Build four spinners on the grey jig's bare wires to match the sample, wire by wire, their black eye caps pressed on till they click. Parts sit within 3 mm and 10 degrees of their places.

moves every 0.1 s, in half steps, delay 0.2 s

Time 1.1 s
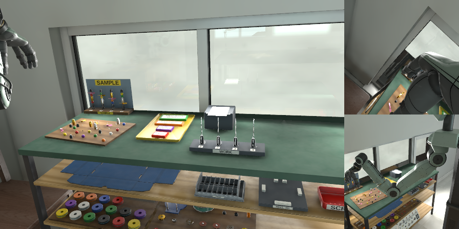C519 R341540536500600500514500599115t519487648i527625649m505626650r484626645e363546452

hold
B504500495
B512500483
B523499469
R507504508 B532499457
B536499453
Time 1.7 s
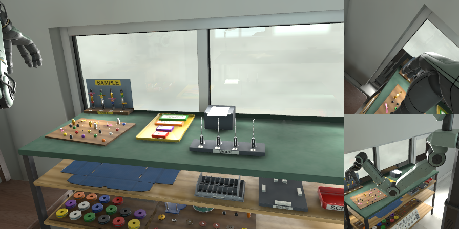C519 R351539543501600501519499598115t519487648i527625649m505626650r484626645e369546458

B535499453
B530499459
B520499472
B509500488
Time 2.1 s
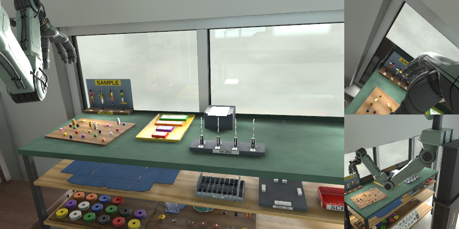C519 R380540563500600500532500595115t519487648i527625649m505626650r484626645e385546475

R493496495
hold
hold
hold
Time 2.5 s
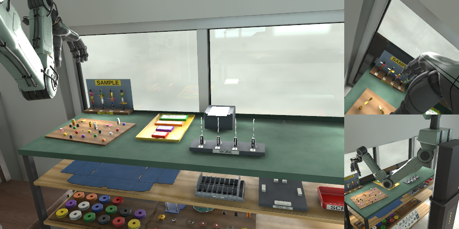C519 R384540564500600500534500594115t519487648i527625649m505626650r484626645e388546478

hold
hold
hold
R499500499
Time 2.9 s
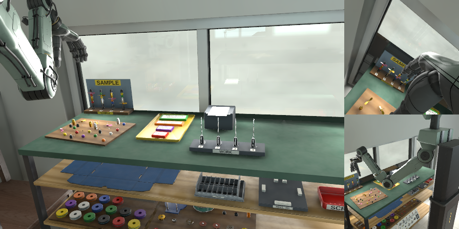C519 R384540564500600500534500594115t519487648i527625649m505626650r484626645e388546477

hold
hold
Ri499500500m500494500r500499500
Ri497500500m500466495r500479501
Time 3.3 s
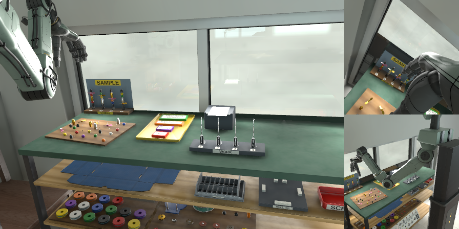C519 R384540564500600500534500594115t519487648i527625649m505626650r484626645e388546477

Ri494500500m501437471r500444487
Ri494500499m502440450r502427452
Rm503465449r503449440
Rm502489469r502480454
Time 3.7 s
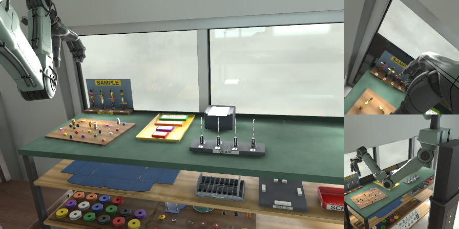C519 R384540564500600500534500594087t519487648i522624649m506564622r484568630e388546477

Ri499504499
Rm500499496r501499492
Rt500501500i499499500r500500495
R502512496500504500500t500504501i500493501
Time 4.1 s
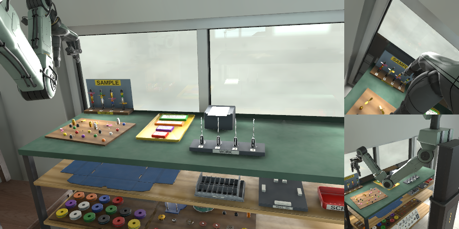C519 R384540564500600500534500594082t520487647i520624649m508553591r486548583e388546477

R502528487501508499500t500508501i500490501
R505548479501514499500t500510501i500490500
R509568471503520500500t500511500i500490500
R510582467504524499500t500510500i500490500
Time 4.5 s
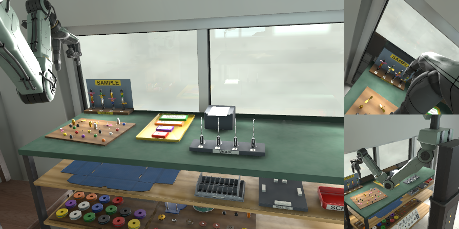C519 R385548561501600501542499591066t520497649i520611650m508553590r486548580e388550473

R510586467503526497500t500510500i500489496
R509584468503526497500t500509499i500489490
R507578472503522497500t500510493i501490485
R505562485501516499500t501511486i502491485
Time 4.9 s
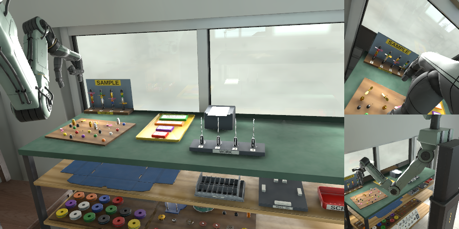C519 R387565555502600503557496582048t520508649i520598645m508553590r486548580e388561459

R502542493501510499500t501510484i502491491
R500522497t502507487i502491496
R500506500t501507493i501490499
Rt501509497i501494500
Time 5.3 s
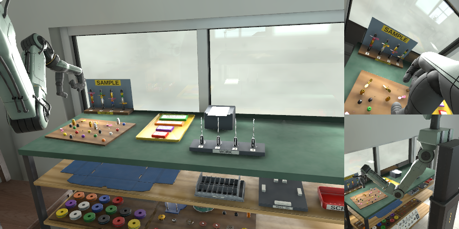C519 R388575552503600504564494577029t521521632i522586631m508553590r486548580e388565453

Rt500510499i501495500
Ri501495500
Rt500506500i500495500
R500500500t500507500
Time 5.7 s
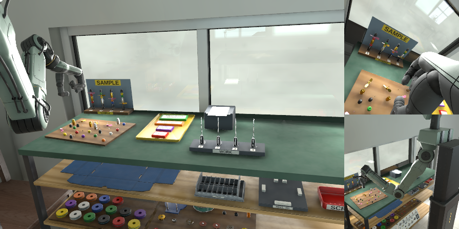C519 R388575552503600504564495577014t522532629i524578631m508553590r486548580e388565453

Rt500499499i500497499
Ri500499500
Rt500499500
Rt500503500
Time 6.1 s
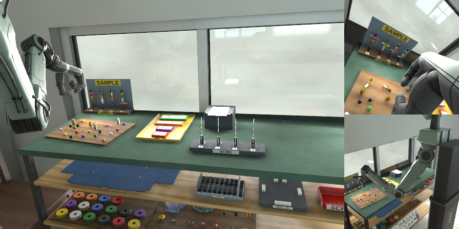C519 R388575552503600504564495577010t522534628i524574630m508552589r486548580e388565453

Rt500504500
Rt501503499i501497499
Rt501507497i502492496m500500496r500501497
Rt500501501i500501500m500500501r500501500
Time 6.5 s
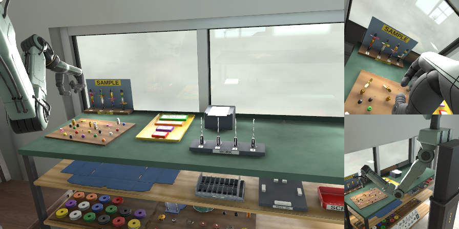C519 R388575552503600504564495577006t522538628i524573630m508553589r486548580e388565453

Rt500500501i499503501m500500501r500500501
hold
hold
R502512493
